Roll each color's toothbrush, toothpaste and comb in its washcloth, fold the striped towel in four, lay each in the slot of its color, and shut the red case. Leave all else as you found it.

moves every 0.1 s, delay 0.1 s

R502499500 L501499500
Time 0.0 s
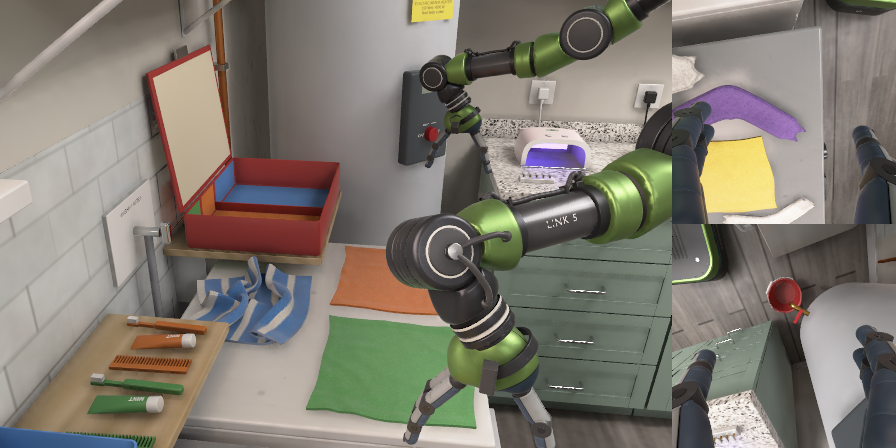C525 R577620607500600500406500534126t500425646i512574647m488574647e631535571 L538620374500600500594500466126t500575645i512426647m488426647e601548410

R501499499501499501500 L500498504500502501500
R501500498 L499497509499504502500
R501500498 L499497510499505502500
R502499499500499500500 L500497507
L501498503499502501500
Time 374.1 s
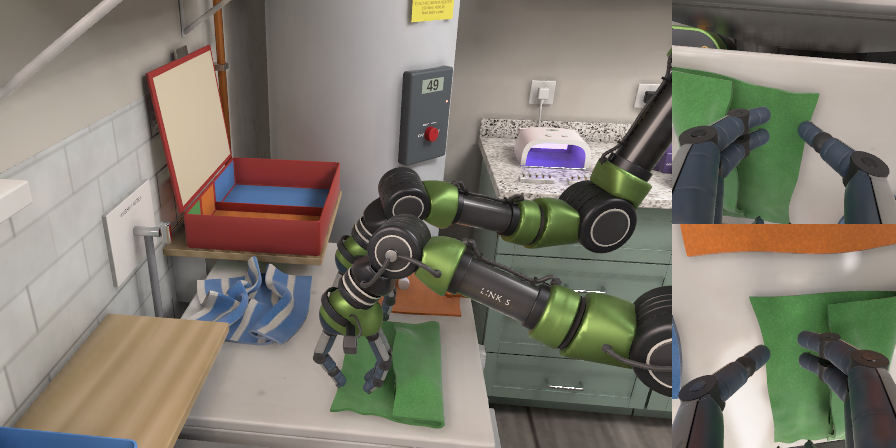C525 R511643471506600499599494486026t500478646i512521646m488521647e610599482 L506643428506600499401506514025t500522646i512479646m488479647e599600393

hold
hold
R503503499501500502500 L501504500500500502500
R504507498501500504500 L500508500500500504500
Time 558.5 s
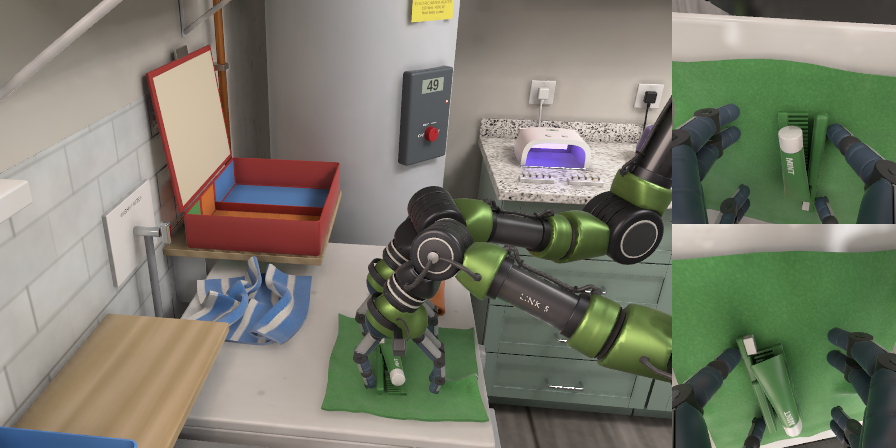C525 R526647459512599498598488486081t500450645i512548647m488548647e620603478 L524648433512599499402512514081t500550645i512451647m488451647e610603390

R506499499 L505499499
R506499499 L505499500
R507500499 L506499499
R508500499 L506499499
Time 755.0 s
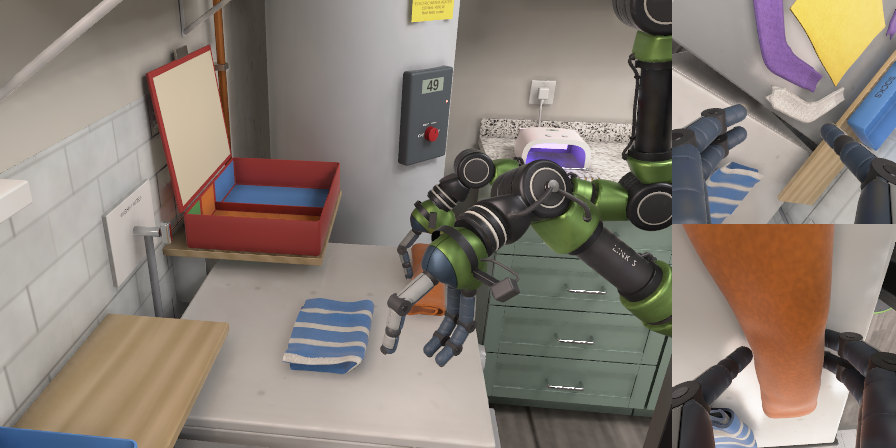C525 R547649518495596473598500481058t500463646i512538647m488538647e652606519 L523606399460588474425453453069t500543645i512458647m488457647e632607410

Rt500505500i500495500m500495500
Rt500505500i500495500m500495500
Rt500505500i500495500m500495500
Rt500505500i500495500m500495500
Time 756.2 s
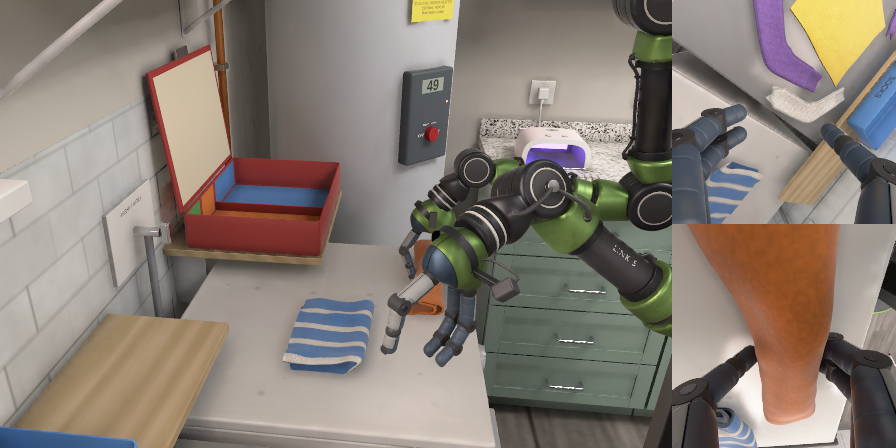C525 R547649518495596473598500481039t500468646i512522647m488527647e652606519 L523606399460588474425453453069t500543645i512458647m488457647e632607410

Rt500501500i500495500m500495500
Ri500495500m500495500
Ri500495500m500495500
Rt500501500i500495500m500495500
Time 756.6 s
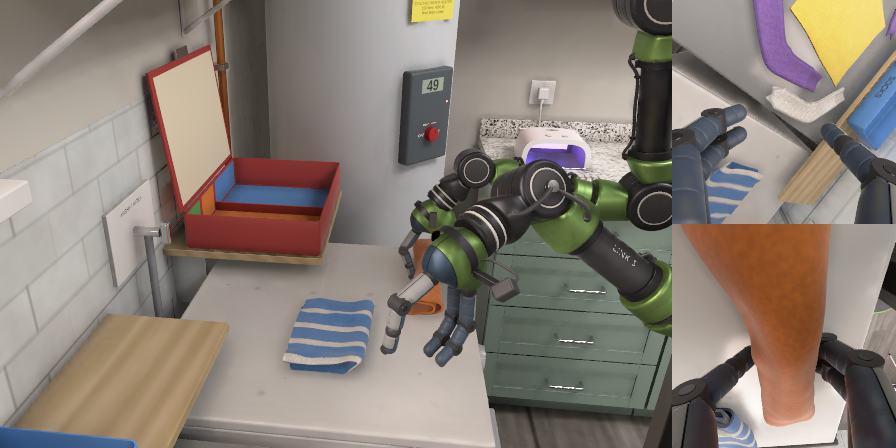C525 R547649518495596473598500481035t500468646i512517647m488523647e652606519 L523606399460588474425453453069t500543645i512458647m488457647e632607410

Ri500495500m500495500
Ri500494500m500494500
Ri500494500m500494500
Ri500494500m500494500
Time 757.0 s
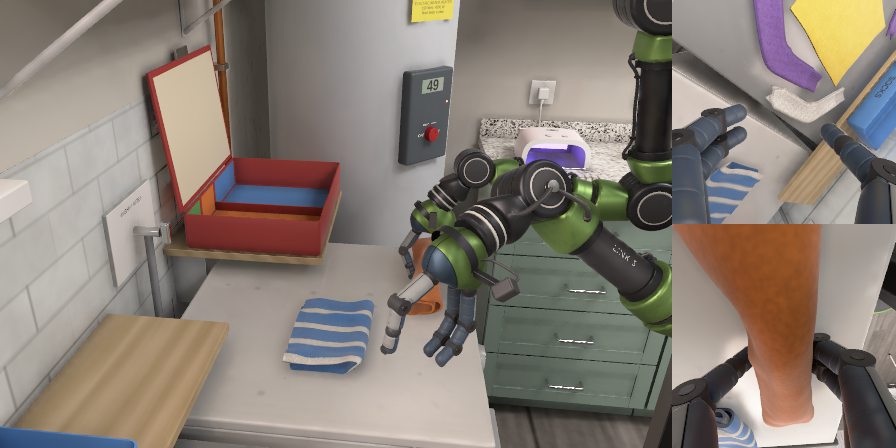C525 R547649518495596473598500481030t500468646i512512647m488518647e652606519 L523606399460588474425453453069t500543645i512458647m488457647e632607410

Ri500494500m500494500
Ri500493499m500493499
Ri500493499m500493499
Ri500493499m500494499
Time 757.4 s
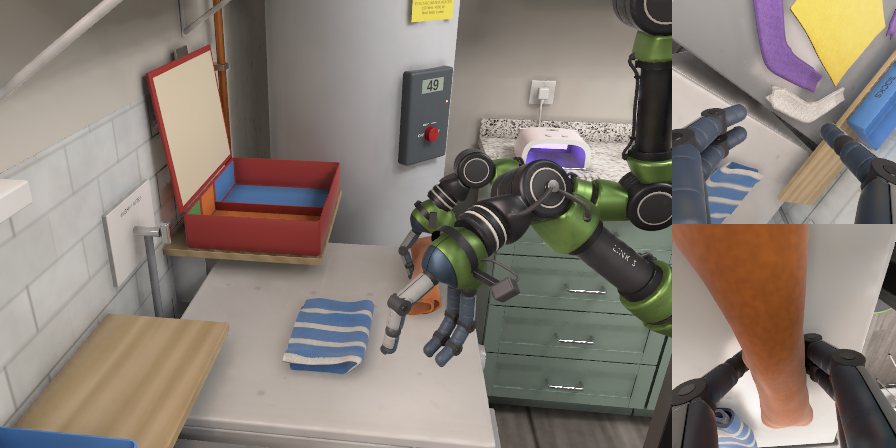C525 R547649518495596473598500481024t500468646i512505647m488511647e652606519 L523606399460588474425453453069t500543645i512458647m488457647e632607410

Rm500494500
Rm500495500
Rt500501500m500494500
Rm500494499
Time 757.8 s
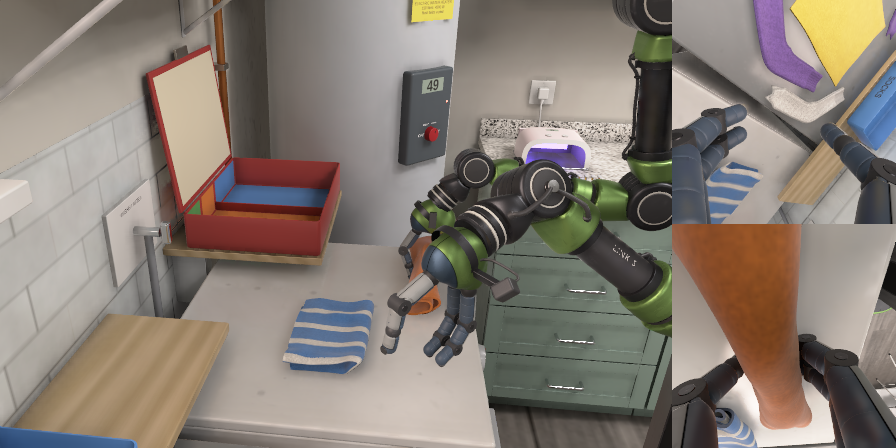C525 R547649518495596473598500481020t500467646i512503647m488507647e652606519 L523606399460588474425453453069t500543645i512458647m488457647e632607410

Ri500498499
Rt500505499i500496498m500496498
Rt500509498i500493497m500495497
Rt500509498m500494497
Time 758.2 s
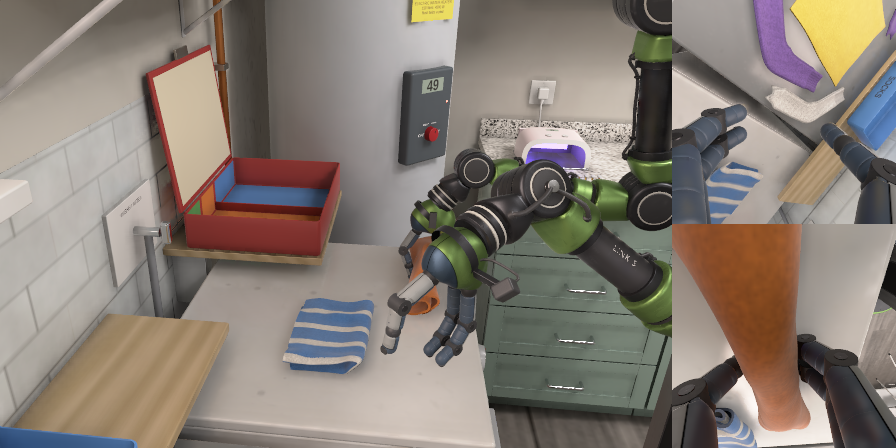C525 R547649518495596473598500481018t500468646i512502647m488504647e652606519 L523606399460588474425453453069t500543645i512458647m488457647e632607410

hold
hold
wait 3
R501498500
R501496499
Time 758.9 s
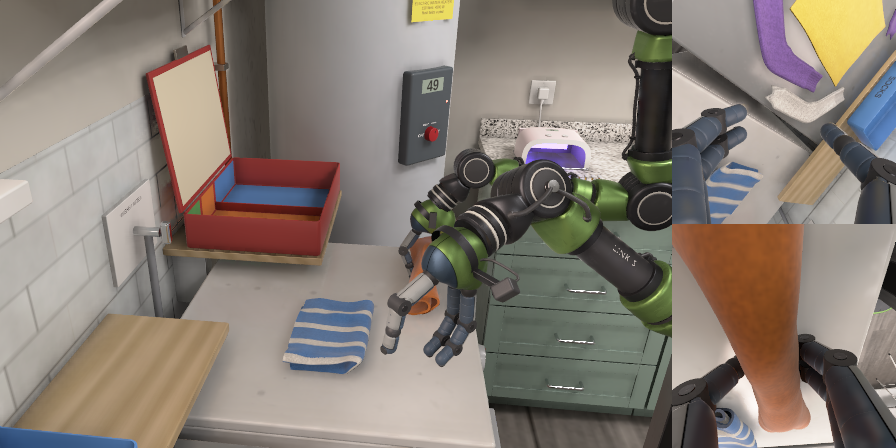C525 R547649518495596473598500481017t500469645i512501647m488504647e652606519 L523606399460588474425453453069t500543645i512458647m488457647e632607410

R501494499500501500500
R501493500
R501491500
R500490500500501500500
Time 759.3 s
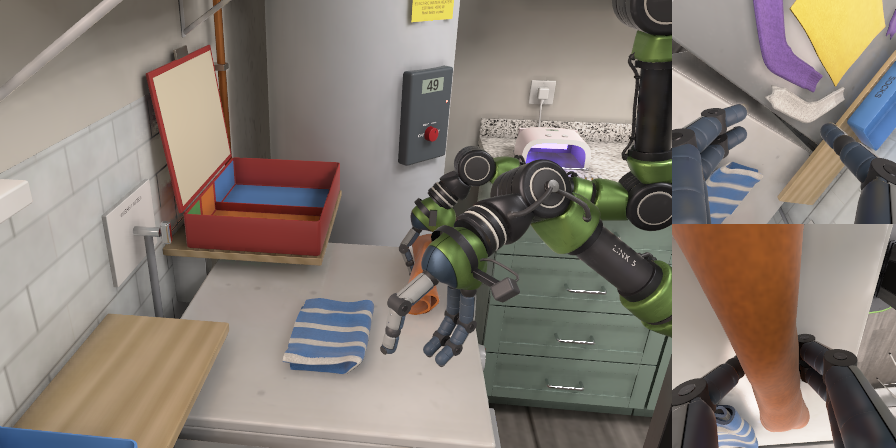C525 R547647518495596473598500480017t500469645i512502647m488504647e652606519 L523606399460588474425453453069t500543645i512458647m488457647e632607410

R500488500500502500500
R500487500500503499500
R499485501500503499500
R498483501499503498500
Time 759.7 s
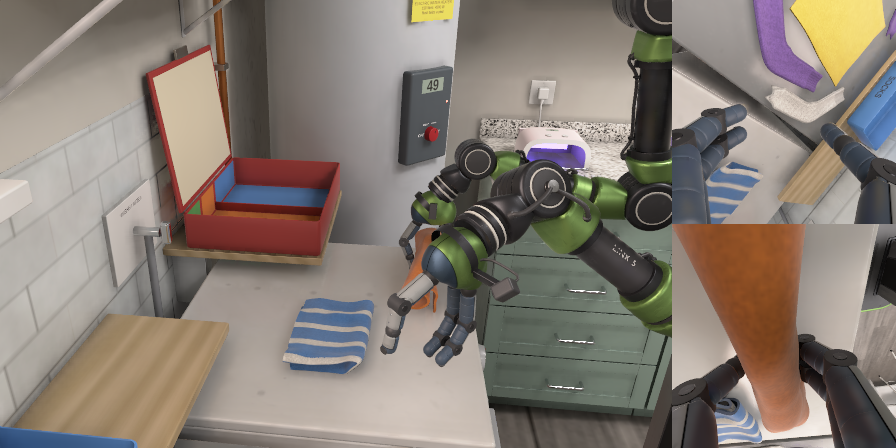C525 R547643518495596473597499477016t500470645i512501647m488504647e651607519 L523606399460588474425453453069t500543645i512458647m488457647e632607410

R497481501499504498500t500507499
R496479501499505497500
R496477502499505496500i500494497
R496477502499505496500
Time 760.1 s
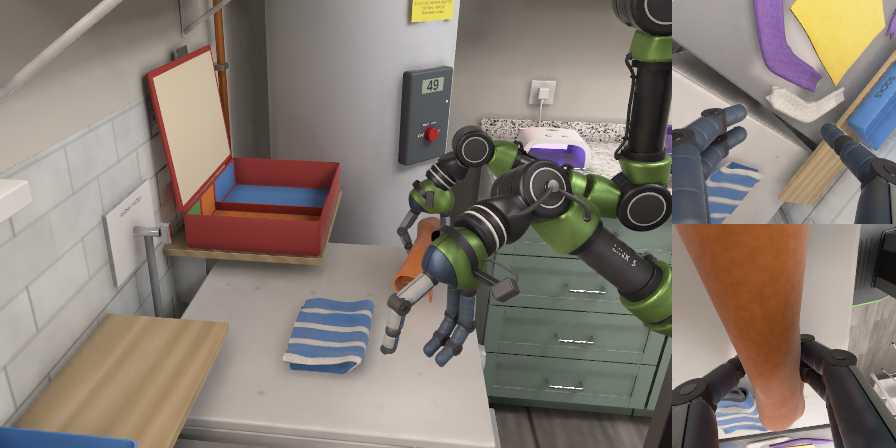C525 R545636519496596472596496472015t500470645i512501647m488504647e646607520 L523606399460588474425453453069t500543645i512458647m488457647e632607410

R497484501
R499491500500502499500
hold
hold
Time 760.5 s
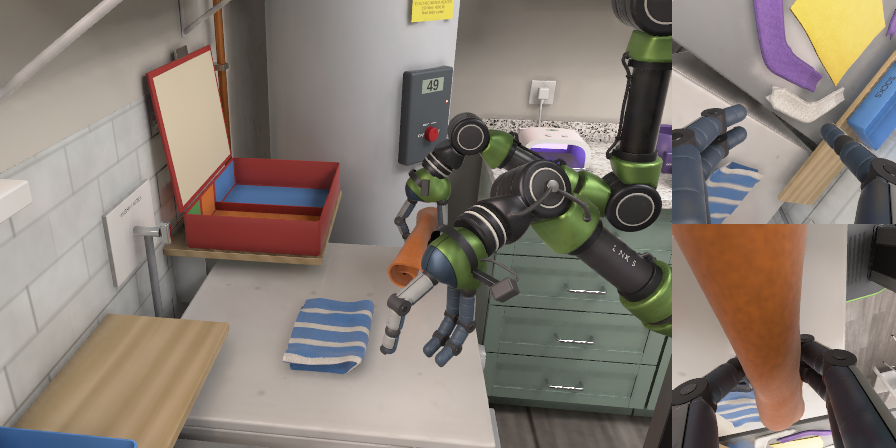C525 R544632519498596472595493469015t500470645i512501646m488504647e643608520 L523606399460588474425453453069t500543645i512458647m488457647e632607410

hold
hold
hold
hold
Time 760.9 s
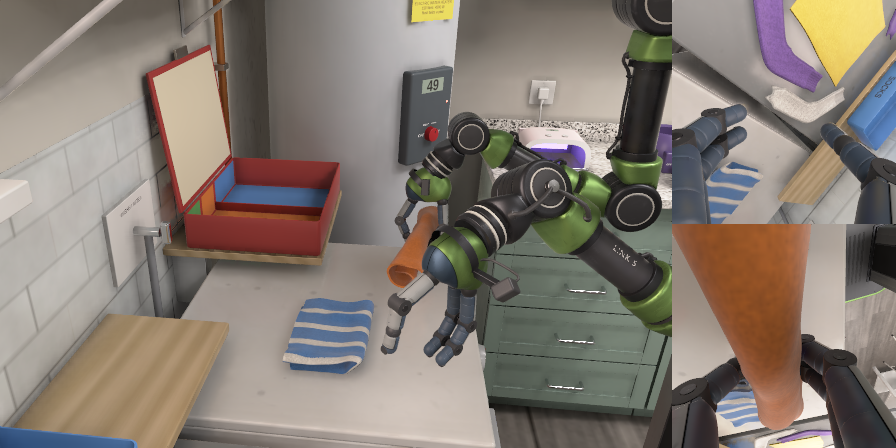C525 R544632519498596472595493469016t500470645i512501647m488505647e643608520 L523606399460588474425453453069t500543645i512458647m488457647e632607410

hold
hold
hold
hold
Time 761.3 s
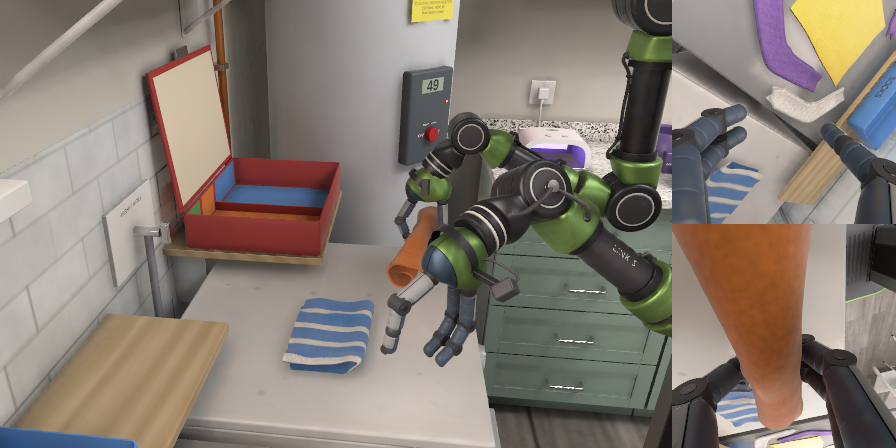C525 R544632519498596472595493469016t500470645i512501647m488505647e643608520 L523606399460588474425453453069t500543645i512458647m488457647e632607410

hold
hold
hold
R499490501500501500500
R497480502500503499500
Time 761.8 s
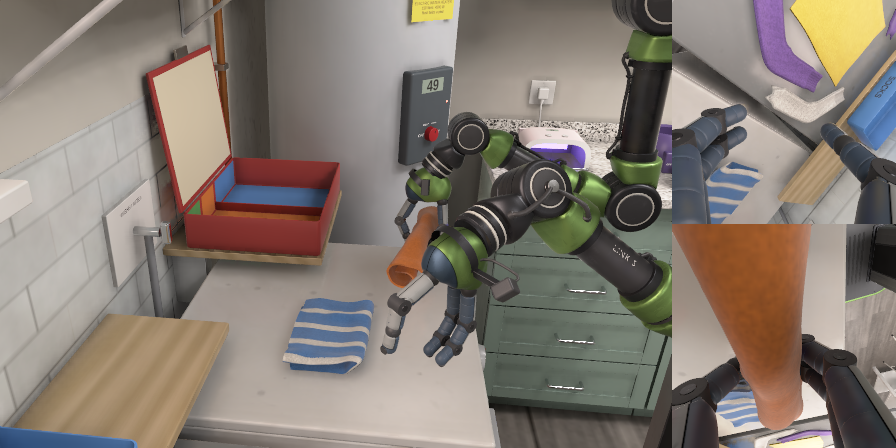C525 R544631519498596472595493469015t500470645i512501647m488505647e642608520 L523606399460588474425453453069t500543645i512458647m488457647e632607410

R495473502500504499500
R495472503499505499500
R494473503499505499500
R494473504500506499500
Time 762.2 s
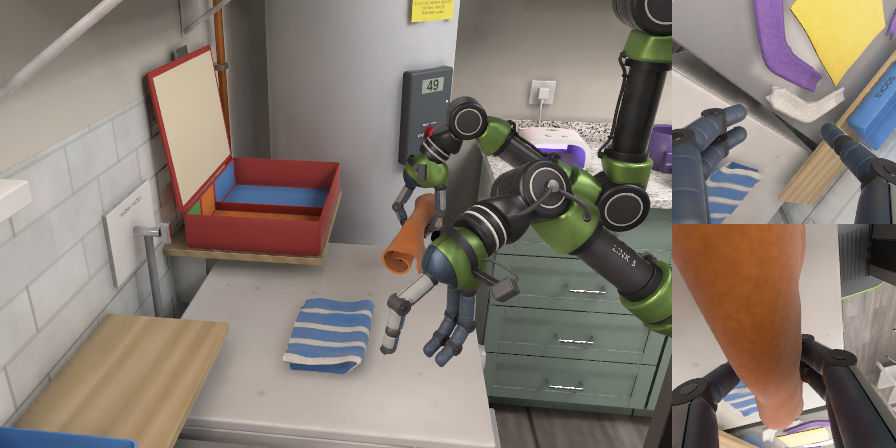C525 R542622520497596471593492464015t500471645i512501646m488504647e636608521 L522606399460588474425453453069t500543645i512458647m488457647e632607410

R492475505500506500500
R491477506500506500500
R491480506500506500500
R490482507500507499500
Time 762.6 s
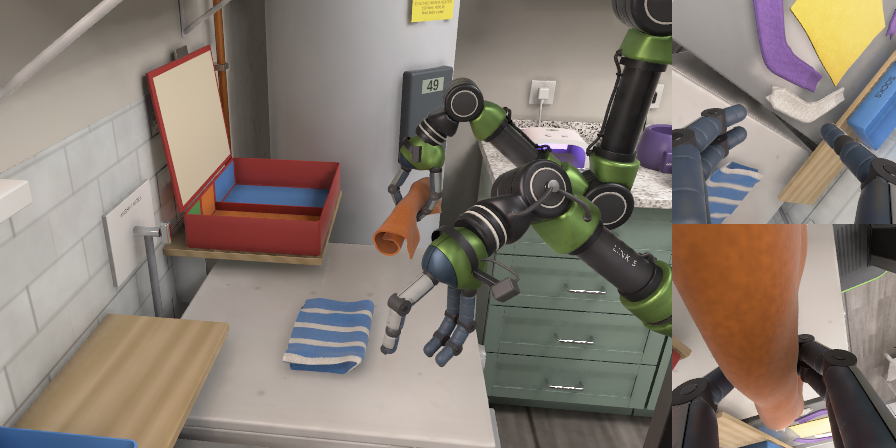C525 R539614522495596472590492457015t500470645i512501646m488504647e628608522 L523606399460588474425453453069t500543645i512458647m488457647e632607410

R490485507500508499500
R488486508499508499500
R487486510500509500500
R485487512500510500500
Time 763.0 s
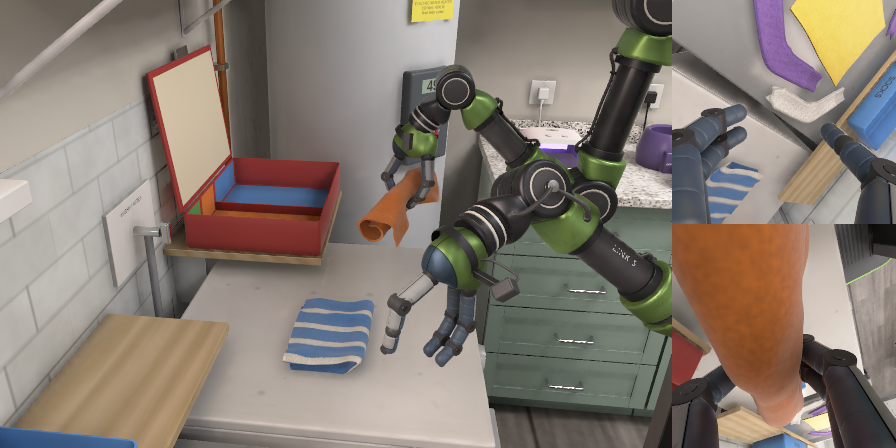C525 R534609525494596472585490449015t500471645i512501646m488504647e621607523 L523606399460588474425453453069t500543645i512458647m488457647e632607410

R483487513500511500500
R482488514500512500500
R481488516500512500500
R480489517500513500500i500494498
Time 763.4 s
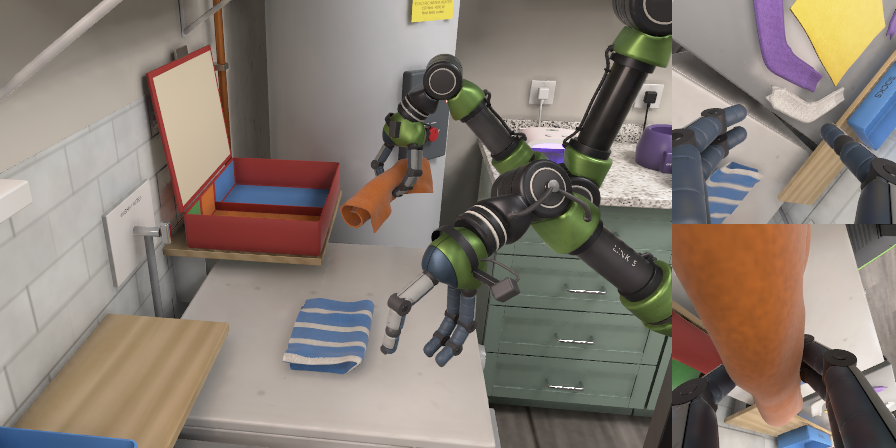C525 R528605530490596473577490437015t500471645i512500646m488504647e613605524 L523606399460588474425453453069t500543645i512458647m488457647e632607410

R478489519500513500500
R478490519500514500500
R477490520500514500500
R477491520500514500500m500494497
